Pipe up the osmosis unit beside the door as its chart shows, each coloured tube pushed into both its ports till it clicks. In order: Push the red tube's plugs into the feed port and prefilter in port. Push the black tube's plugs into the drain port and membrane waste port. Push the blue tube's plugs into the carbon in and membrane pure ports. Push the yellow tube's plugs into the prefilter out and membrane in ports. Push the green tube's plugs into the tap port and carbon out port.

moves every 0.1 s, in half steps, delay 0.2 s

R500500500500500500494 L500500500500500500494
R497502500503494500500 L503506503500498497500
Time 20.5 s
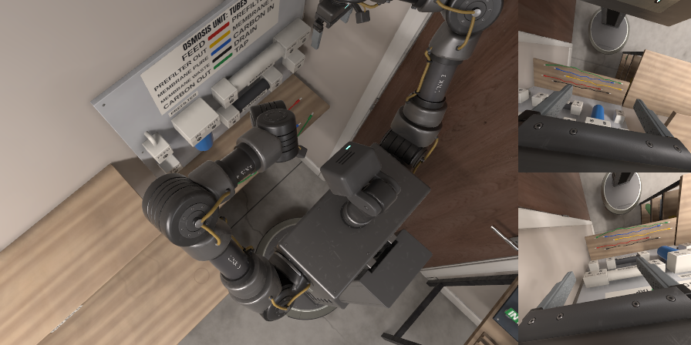C572 R552707417500600500430500429110e608647387 L509731337500600500430500429110e471651284

R492506503507486498478e495492485 L510518507500496492483
R482512505513470495500e488488478 L521538516499492483500
R471518508520454494476e484490482 L532560527500486473476
R455526508524436492500e482498499 L546578539501476463500
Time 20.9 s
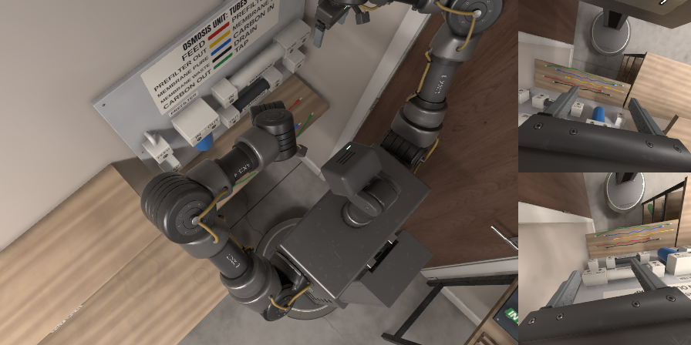C572 R551708417501600503435503424088e608646386 L511733338504600500431502428089e469652285

R442534507528422490469e478506512 L559590551502464453468
R434538504528414490500e476514527 L567592567505452445500
R428540496527412492474e474516528 L570590578506440443474
R424540485525412493500e475518534 L563582588508434444500
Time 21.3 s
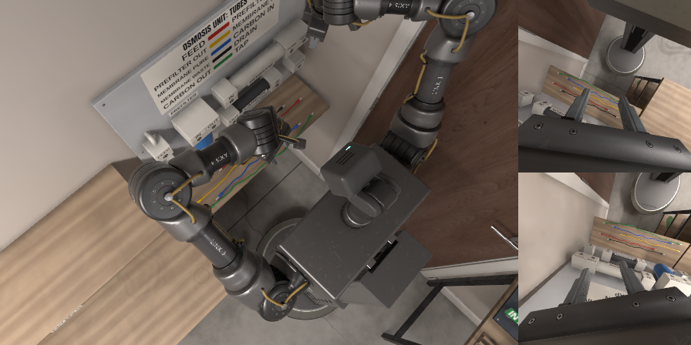C572 R542714418501598521476521405044e604646385 L521749346529595504449519416044e457667297

R421544471527410495500e472518531 L554578598509428449500
R420546460524410495500e468526538 L538578603511424453500
R420550448522410496500e463526537 L526582605511422458500
R420554440518410498500e466524531 L516586601511422461500
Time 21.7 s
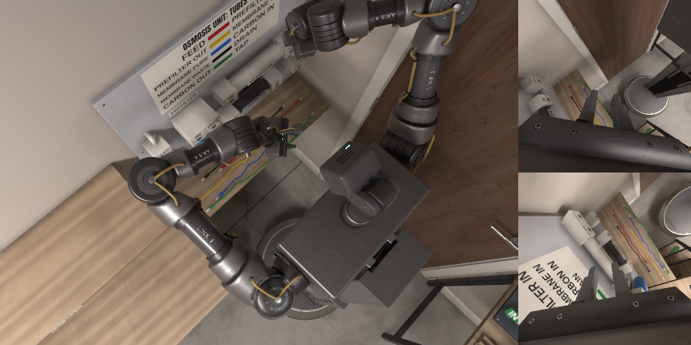C572 R526723415488593536536537414025e598649391 L533765365555579528501533406025e445695309

R422560428517410499500e464520524 L508594594510422466500
R427562417517410502500e464524524 L503602576509422467500
R431564404516408506500e460528529 L503608559506420467500
R435568399513408509500e459538539 L499610537500418467500
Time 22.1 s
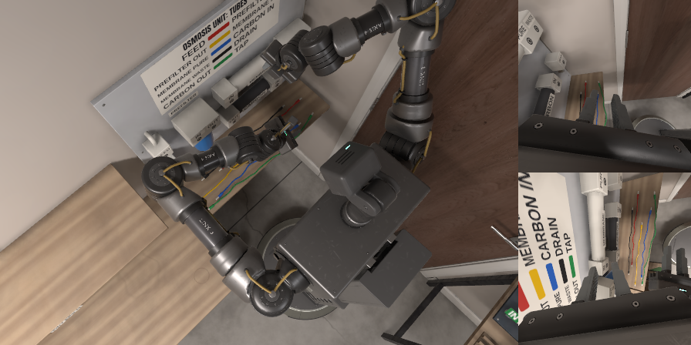C572 R510734402468588534578545457025e590654397 L536783384549562561556531423025e444722317

R439574401512410514500e454552550 L496610516494416468500
R447588416513412518500e449574562 L490606496492416468500
R458604437519416520500 L479598481487418469500
R474612452531422523500 L460592469485422472500e557674444
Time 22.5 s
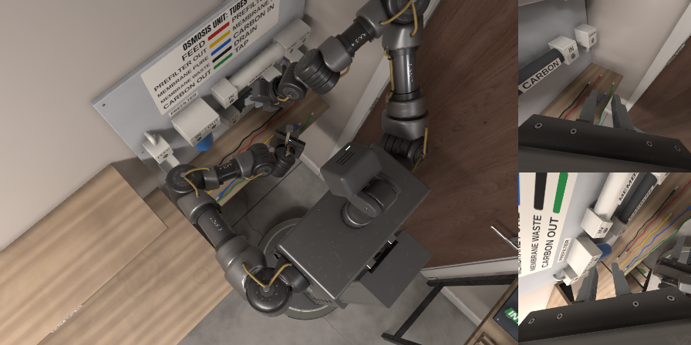C572 R497748383445582515584553516025e581661404 L535805390522555580593512466025e452752322

R489610449538428527500 L439586460483426477500e550674413
R497600462542444531500 L414582448484430479500e537648398
R498588485542466534500 L397578441484434485500e523612399
R499582521538492532500 L388570441485438489500e507578406
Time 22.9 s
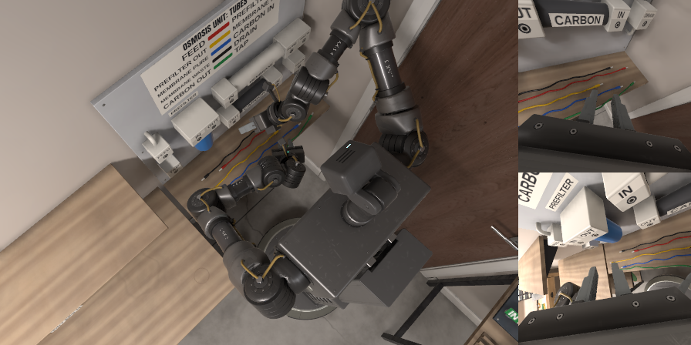C572 R493769372429571498553554566025e569682417 L527823384491563577598493517025e463784313

R504582552535510530500 L386562444487446493500
R509588573535526521500 L382556446488452495500
R509592582535536513500e485630508 L382548446489456498500
R500582565530536509500e481612494 L393538445492462500500
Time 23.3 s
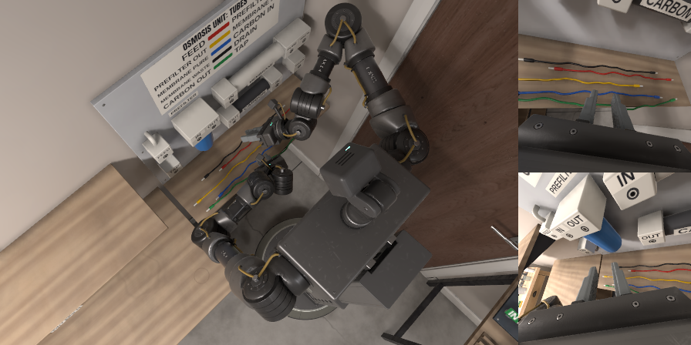C572 R493786377417554512540544581025e564714428 L505836373468571562583489555025e465802294

R495574550526536502500e507620495 L410528450494470500500
R492568541521534498500e507612490 L426520459497476500500
R495570544517536494500e498608482 L432516465496478502500
R486582539512544490500e501636463 L417516457494476503500
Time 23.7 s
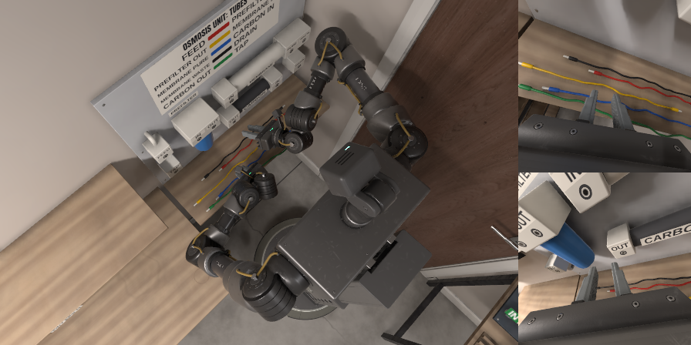C572 R493803389421546541558530576025e563739429 L484844363455575549567492574025e461806280

R480602533506554481500 L397520443493472505500
R481618523496558472500 L385518433495472506500
R488624510487558467500 L385512430497472506500
R499618501479550467500 L398506434497476506500
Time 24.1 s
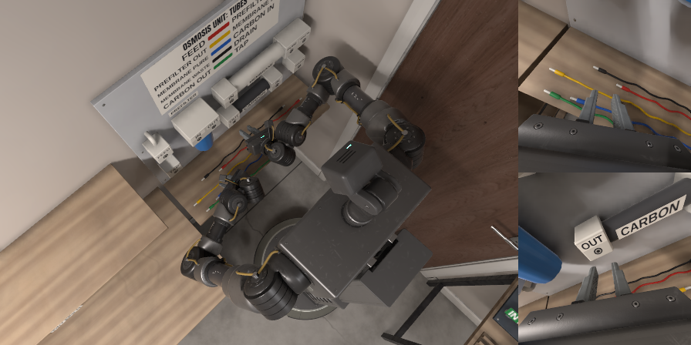C572 R490821397444550567582517555025e565767422 L467847353446575537553496585025e457806270

R508604494473542473500 L416502444497480506500
R511576494477530481500 L440498461497484506500
R510550493482518487500 L461498475499490504500
R503524497491508495500 L481498488
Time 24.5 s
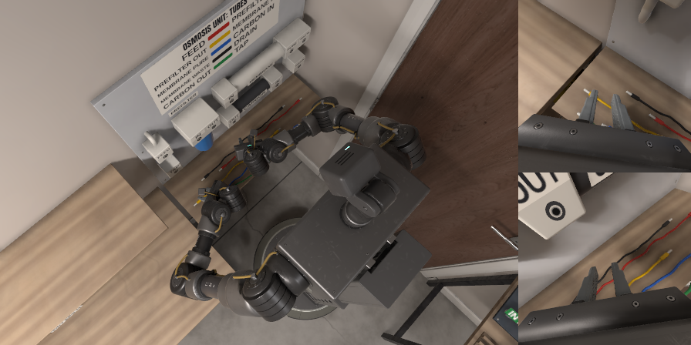C572 R491844397481569570597503523025e567797402 L447849341438574527539499592025e450804259

hold
L500500500
hold
R500500500500500500500
B500500503
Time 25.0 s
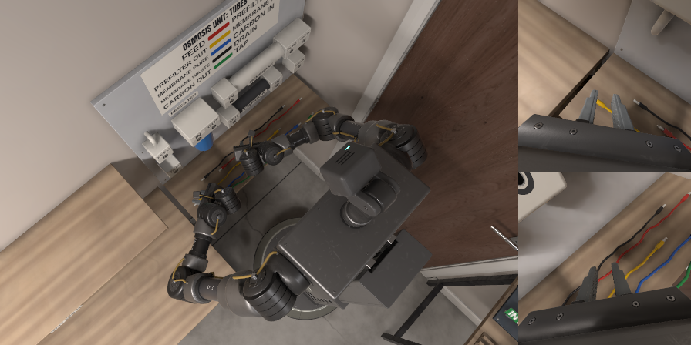C572 R492849396488573567598500518025e567802395 L443848338436573525536500593025e448802256

B500500513
B500500526
R497498497 L498500496500498500500 B500500540
B500500551
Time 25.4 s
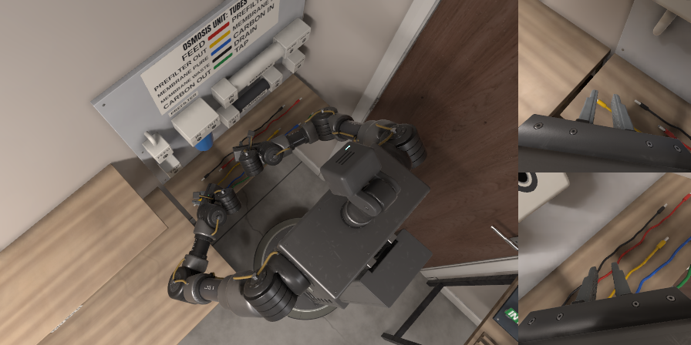C572 R490849395487573567598500519025e566802395 L443848337436573524535500594025e449802254

B500500561
R499500498 B500500568
R499500498 L500498497 B500500572
B500500573
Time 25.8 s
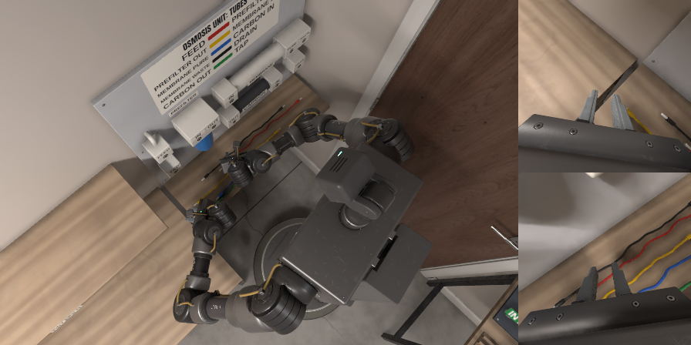C572 R474849382477573564594500533025e549802393 L436849317433573513520500598025e455803237

B500500574
B500500570
L501500502 B500500565
B500500556
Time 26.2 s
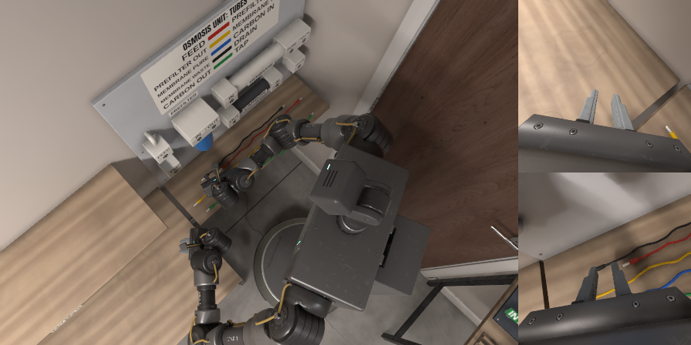C572 R455849359464573558585500553025e525802386 L432848287432573498498500600025e468803212

R503500501 B500500545
B500500533
R501500504 B500500521
R501500504 L499500504 B499500509
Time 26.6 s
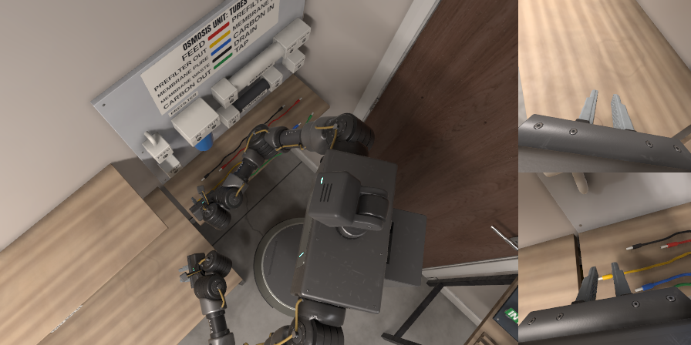C572 R443849337454573551574500567025e508802377 L434848263433573486480500598025e482803196

R501500504 L499500504 B491500500
B477500498
B462500499
B451500500
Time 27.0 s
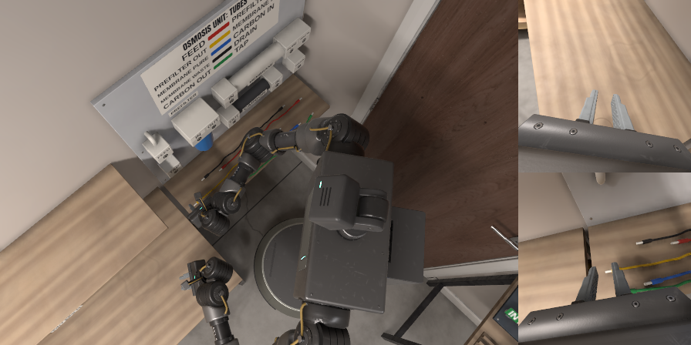C572 R442849333452573549571499570025e506802374 L435849258434573484476500597025e487803193

B444500500
B442500499
B447500499
B454500500
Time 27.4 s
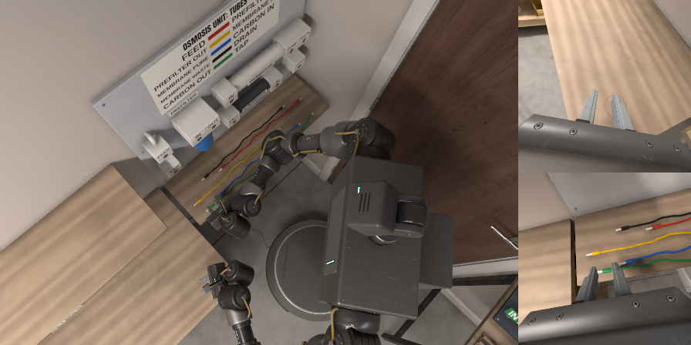C572 R463848330452573549571500570025e526802371 L456848255434573484476500597025e506803190

B467500500
B480500500
B494500498
B500500490
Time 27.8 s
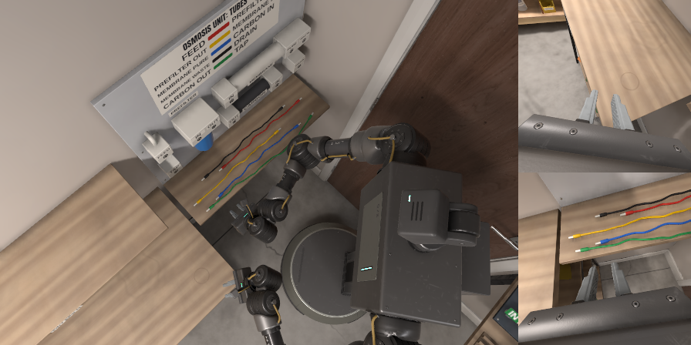C572 R483848326452573549571500570025e546802367 L476848251433573484477500597025e526803186

B501500477
R499502504 L499500504 B500500465
B500500454
B500500444
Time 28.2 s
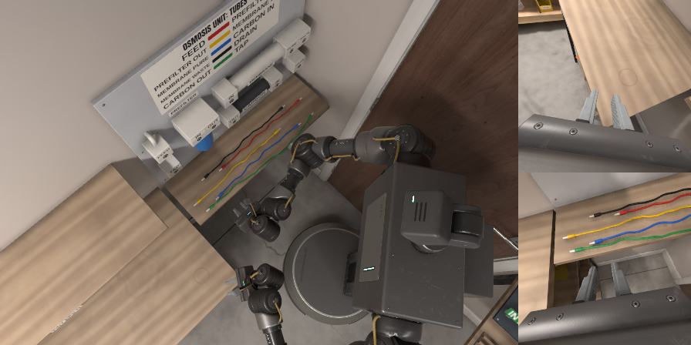C572 R485849330454573551574499568025e550802369 L476849255433573486480500598025e524803188

R503500501 L501500502500502500500 B500500436
B500500430
R499500503500502500500 L496500502 B500500427
L501498502 B500500424
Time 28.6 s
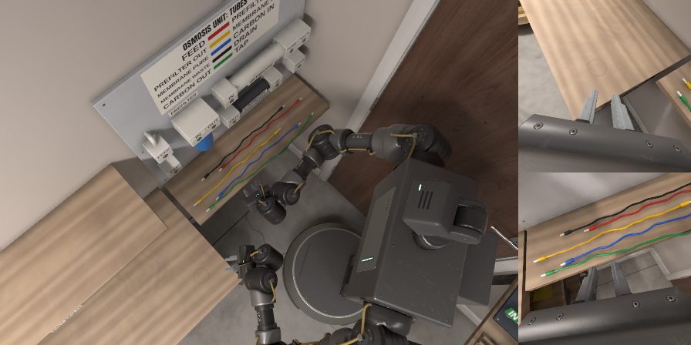C572 R497848350463573557584500555025e566802378 L475848278432573498496500600025e511803204

B500500423
B500500426
B500500430
B500500436
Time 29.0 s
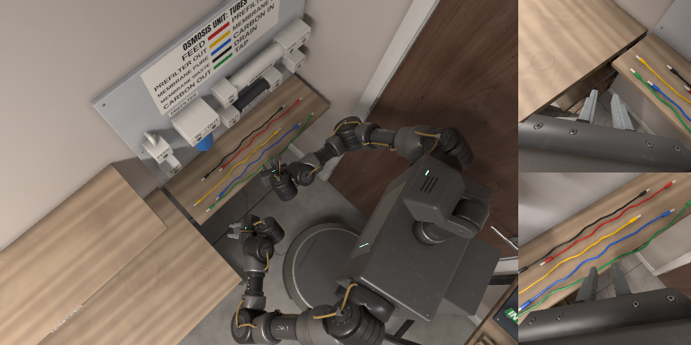C572 R516848374477573565594500533025e591802385 L478848309433573513520500598025e497803229

B500500444
R500500497 B500500454
L500500497 B500500464
B500500475
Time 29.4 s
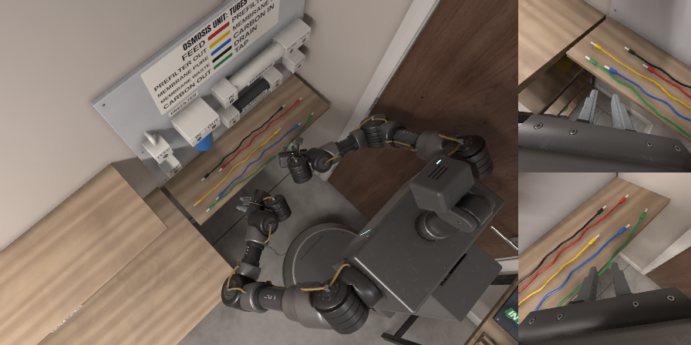C572 R537849391490573568599500514025e613802387 L487848334437573526538500592025e490803252

R497500498 B500500489
R497500498500498500500 L498500496
L498500496500498500500
hold
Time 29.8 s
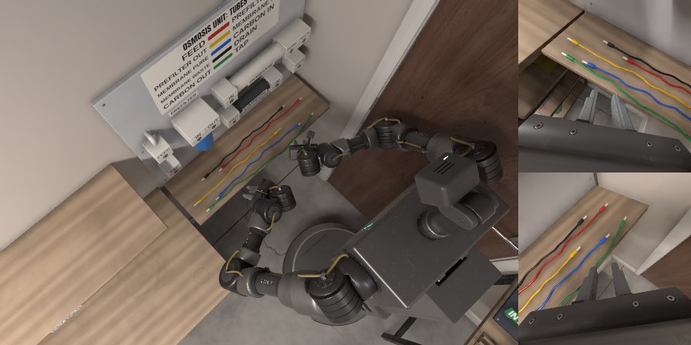C572 R547849396496573568600500506025e621802386 L493848344439573531546500589025e488803261

hold
hold
R495502506500502497500 L499502504500498500500
R486504515499506494500 L497506508501496498500
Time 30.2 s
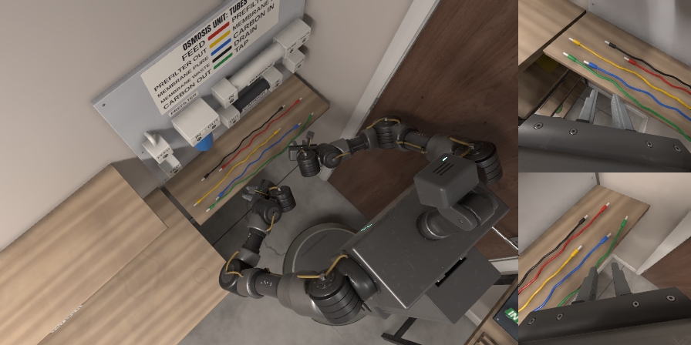C572 R546849396495573568600500507025e621802387 L492848343439573530545500589025e489803261

R476508529500510490500 L492512517502492497500
R468514543501516486500 L489518524502488497503
R457518558500520483500 L486522532504484498500
R454520568499522482500 L484522538505482496500
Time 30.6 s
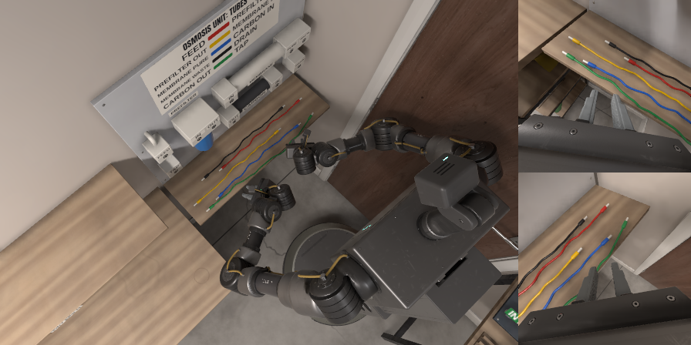C572 R544850399500573568600496504025e618802385 L492850345439574529542499591025e489803262

R463518577499522484500 L479518545505478496500
R478516581500520490500 L476512549504474498500
R498510586503518500500 L472506554503470500500
R516506589504518508500 L470500560500468503500
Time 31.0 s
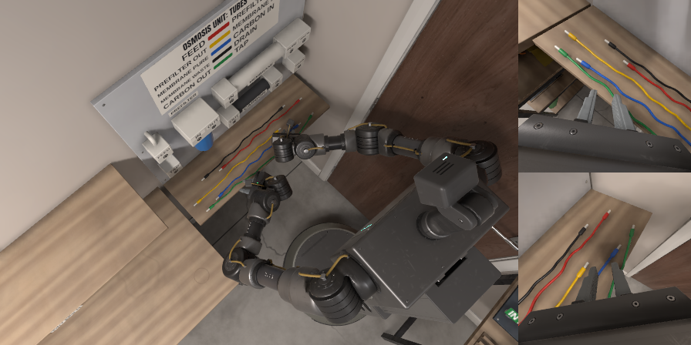C572 R536854412519572566598484489025e601797378 L488854352437574523530496595028e491803271

R532502591505518516500 L468496566498468503500
R537498587504518518500 L469496569495468504500
R539498579504518518500 L471498563494470501500
R531496563504516515500 L478498553494474501500
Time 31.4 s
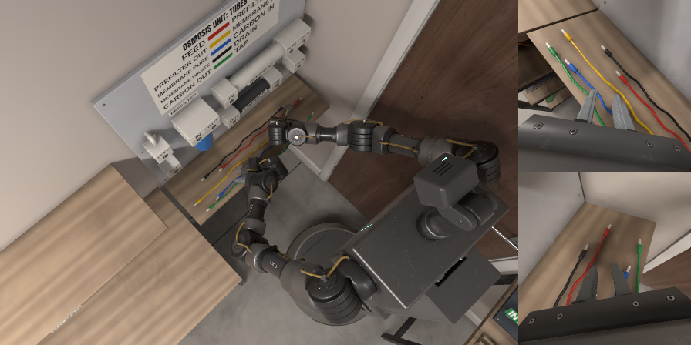C572 R537855429526572565596487476025e596792380 L482855364433574509509495599028e498801287

R523496542503512512500 L483498537496482499500
R514496528502508507500 L489498522497490500500
L494500508
R502498504
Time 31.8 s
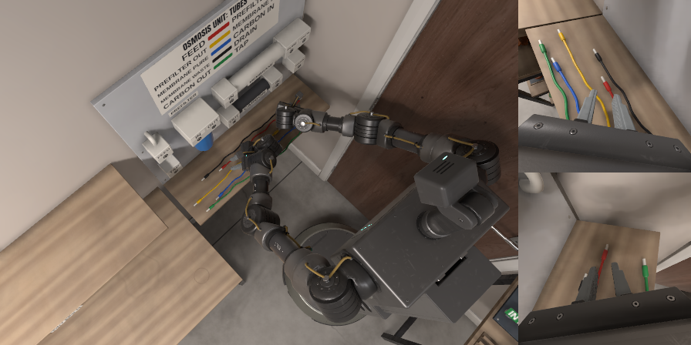C572 R544855442525573563594498465025e601792385 L477855375432573494491500600028e506794305

L500500500500500500500
hold
hold
hold
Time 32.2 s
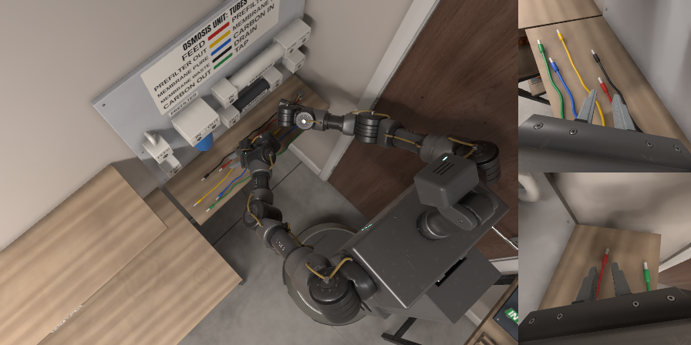C572 R545855444525573563593499463025e602791386 L476855376432573492489500599028e507793307

hold
hold
R500506503500498503500 L487510498500496500500
R500516510500496503500 L472522497500492500500
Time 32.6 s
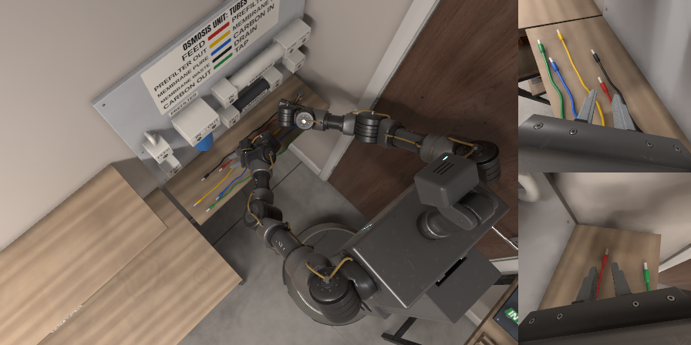C572 R545855444525573563593499464025e602791386 L476855376432573492489500599028e507793307

R501528518500494500500 L462530497500492500500
R502534524500492500500 L462530497500494500500
R503534522 L471524496
R504530518 L482518494
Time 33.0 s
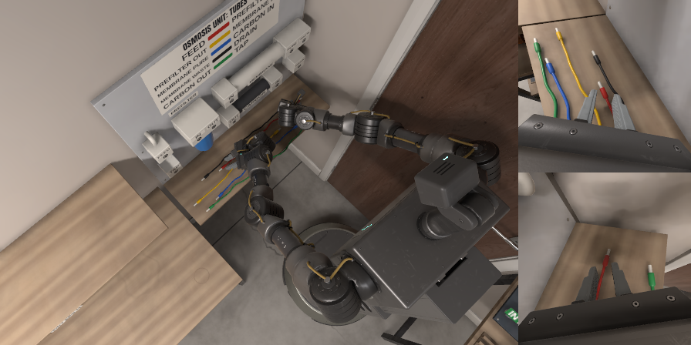C572 R545859447523573564594500466025e601791386 L471859376433573489484500599028e508791310

R503522512 L495508494
R504514508 L502504494
R500506503 L504506495
L502510497
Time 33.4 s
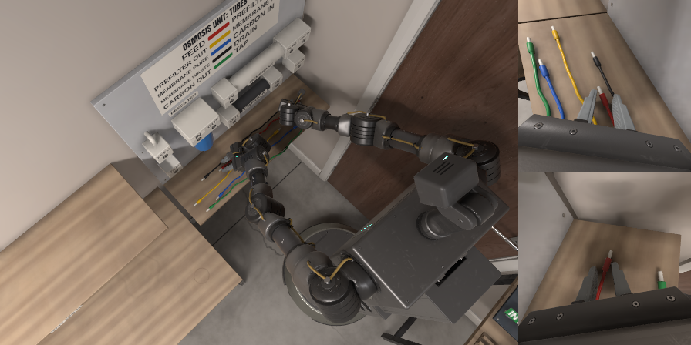C572 R546864450522573565595500468026e597789384 L467862375433573489484500599028e509790311

L503512500
L502512501
hold
hold
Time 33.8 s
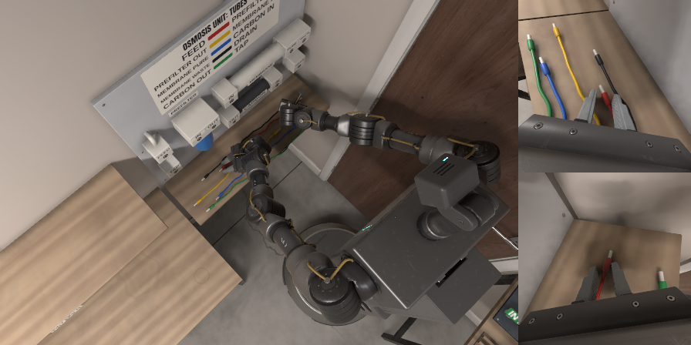C572 R546864450522573565595500468026e596789383 L468864374433573489484500599028e510790311

hold
L499504502500500500472
hold
hold
hold
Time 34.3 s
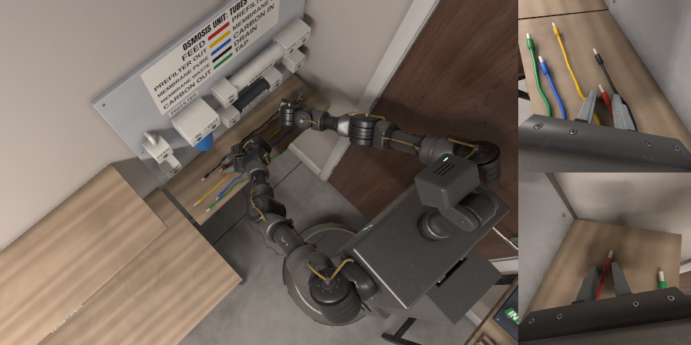C572 R546864450522573565595500468025e596789383 L468864374432573489484500599023e510790311

hold
hold
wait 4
R498504503
R495504504
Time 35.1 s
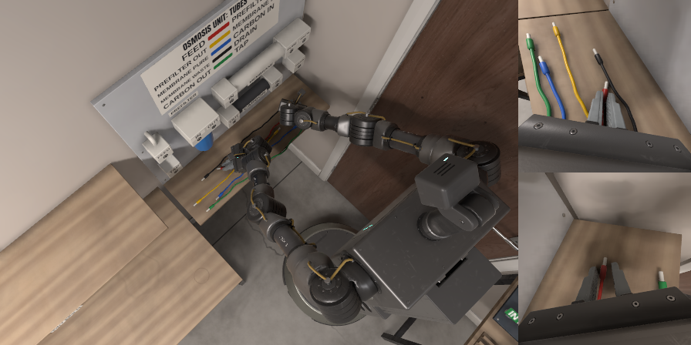C572 R546864450522573565595500468025e596789383 L468864374432573489484500599008e510790312

hold
hold
L500504500
R498504503499498502474
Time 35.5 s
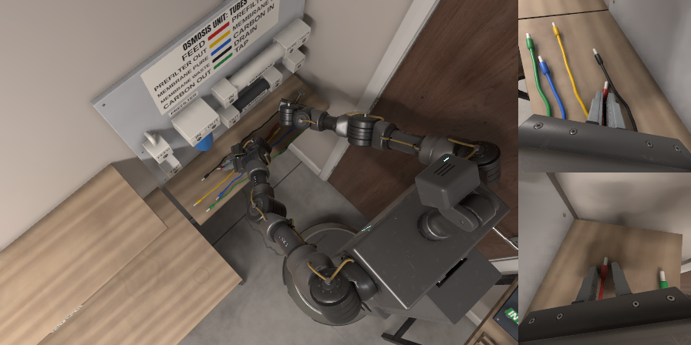C572 R546864450522573565595500468026e594788382 L468864374432573489484500599008e510790312

hold
hold
hold
hold
hold
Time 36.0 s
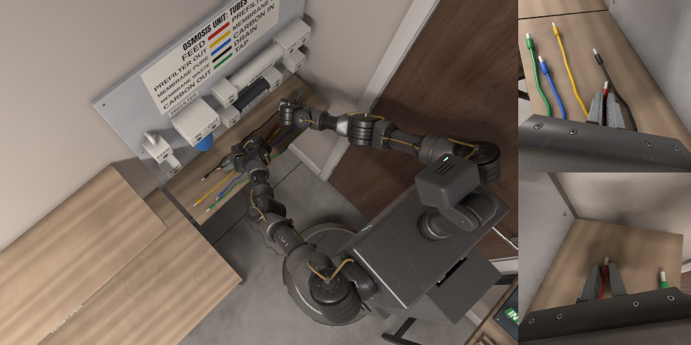C572 R545864451521573565595501469011e594788383 L468864374432573489484500599008e510790311

hold
hold
hold
hold
hold
hold
L499502502
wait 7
L499502502500500500517
hold
hold
hold
